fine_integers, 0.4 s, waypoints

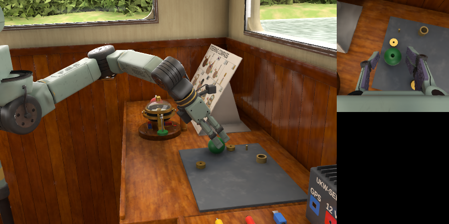R 781 -95 887, 56 6 -82, 9 -100 -1, 67. Base. Camera 437 -937 1266, 22 92 -32, 97 -25 -4
78114,-9506,88692,-29665,-1342,-9212,6732,0,0,0

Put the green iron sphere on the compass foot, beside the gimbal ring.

78140,-9517,86315,-29656,-1343,-9222,6732,-2,-1,2
